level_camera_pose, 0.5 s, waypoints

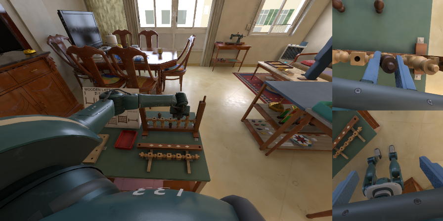R 305 72 156, 0 100 0, 86 0 -51, 110. L 86 502 532, 7 90 42, 98 1 -18, 25. Base. Head 31 41. Camera 662, 0 65 76, 100 0 0
R576518289500600500586500449110 L522626383507590542598501482025 B500500500 E500500

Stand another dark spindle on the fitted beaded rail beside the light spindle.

L522626383506591541598501482038
